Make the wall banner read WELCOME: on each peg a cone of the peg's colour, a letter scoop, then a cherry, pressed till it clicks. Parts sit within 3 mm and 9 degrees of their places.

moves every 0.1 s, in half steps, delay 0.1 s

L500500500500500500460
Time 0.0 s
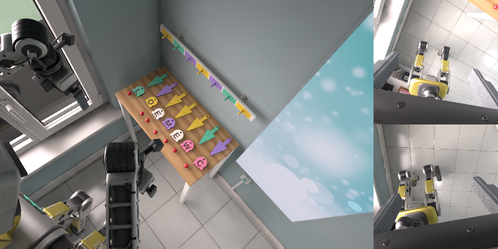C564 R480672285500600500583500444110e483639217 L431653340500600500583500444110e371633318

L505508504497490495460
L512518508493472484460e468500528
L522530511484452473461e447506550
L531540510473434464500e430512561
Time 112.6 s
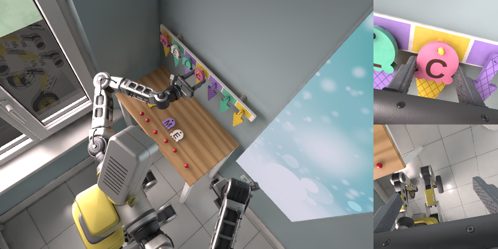C564 R552726280500600500555500416110e528693215 L535725419576501565565500424057e427736409

L500500500500500500510
hold
hold
hold
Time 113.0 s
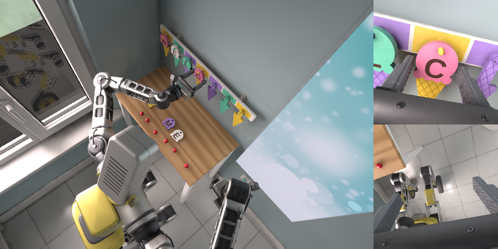C564 R552726280500600500555500416110e528693215 L535725419576501565565500424067e427736409

L495502496
L475504481498500501500
L451512467493500508500
L426532464483500523500
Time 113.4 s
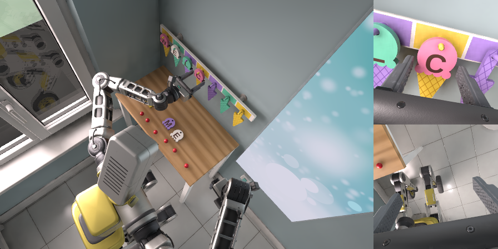C564 R552726280500600500555500416110e528693215 L532726416576502565565500424067e426737409

L410554469474500538500
L407566484467500546500
L413574499464500548500
L418576508462502552500
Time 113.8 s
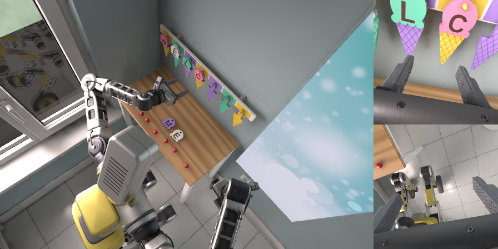C564 R552726280500600500555500416110e528693215 L513737411571535561564503423067e414738408

L421576513462504552500
L425574515461504551500
L428574518461502551500
L428574518461502551500
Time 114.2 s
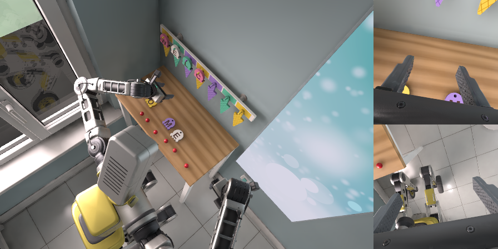C564 R552726280500600500555500416110e528693215 L497753414552573544561504421067e405742406

L429576520461504548500
L432582520463504547500
L436584519464502545500e503504500
L447584513468502540500e507502502
